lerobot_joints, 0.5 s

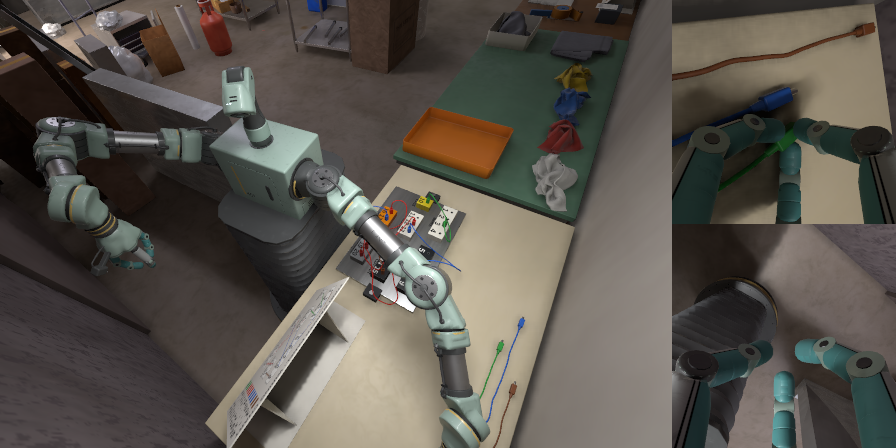R joints 126 30 -104 105 -93 106 -53, 436 -119 299, 0 0 -100, 0 -100 0, 23, tips 0 -19 146, 17 9 147, -17 10 147. L joints 78 72 -112 44 -47 34 -50, 530 748 13, 63 13 -76, 75 15 65, 11, tips 0 17 145, 11 -2 143, -12 0 143. Torso joints 340. Base. Camera 498 575 947, -47 -36 -80, -49 87 -10
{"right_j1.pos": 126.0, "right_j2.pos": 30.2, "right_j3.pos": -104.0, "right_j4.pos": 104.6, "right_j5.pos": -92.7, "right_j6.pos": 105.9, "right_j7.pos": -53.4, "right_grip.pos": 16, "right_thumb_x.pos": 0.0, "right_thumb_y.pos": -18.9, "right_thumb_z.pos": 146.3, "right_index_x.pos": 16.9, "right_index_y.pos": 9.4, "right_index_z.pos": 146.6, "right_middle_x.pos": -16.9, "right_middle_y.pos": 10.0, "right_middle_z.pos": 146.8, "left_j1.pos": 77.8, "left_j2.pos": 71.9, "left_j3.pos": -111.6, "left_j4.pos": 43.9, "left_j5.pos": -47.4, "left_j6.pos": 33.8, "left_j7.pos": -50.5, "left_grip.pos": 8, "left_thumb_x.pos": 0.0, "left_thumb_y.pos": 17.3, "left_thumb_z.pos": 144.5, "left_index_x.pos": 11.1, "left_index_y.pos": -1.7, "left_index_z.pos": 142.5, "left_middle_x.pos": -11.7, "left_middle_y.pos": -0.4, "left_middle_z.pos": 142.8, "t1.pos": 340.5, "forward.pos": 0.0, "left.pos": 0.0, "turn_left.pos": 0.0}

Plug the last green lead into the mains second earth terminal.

{"right_j1.pos": 126.0, "right_j2.pos": 30.2, "right_j3.pos": -104.0, "right_j4.pos": 104.6, "right_j5.pos": -92.7, "right_j6.pos": 105.9, "right_j7.pos": -53.4, "right_grip.pos": 16, "right_thumb_x.pos": 0.0, "right_thumb_y.pos": -19.0, "right_thumb_z.pos": 146.3, "right_index_x.pos": 17.0, "right_index_y.pos": 9.4, "right_index_z.pos": 146.5, "right_middle_x.pos": -16.6, "right_middle_y.pos": 9.8, "right_middle_z.pos": 146.7, "left_j1.pos": 77.8, "left_j2.pos": 71.9, "left_j3.pos": -111.6, "left_j4.pos": 43.8, "left_j5.pos": -47.3, "left_j6.pos": 33.8, "left_j7.pos": -50.6, "left_grip.pos": 0, "left_thumb_x.pos": 0.0, "left_thumb_y.pos": 15.9, "left_thumb_z.pos": 146.8, "left_index_x.pos": -4.0, "left_index_y.pos": 2.0, "left_index_z.pos": 134.1, "left_middle_x.pos": 5.2, "left_middle_y.pos": 1.5, "left_middle_z.pos": 134.2, "t1.pos": 340.5, "forward.pos": 0.0, "left.pos": 0.0, "turn_left.pos": 0.0}
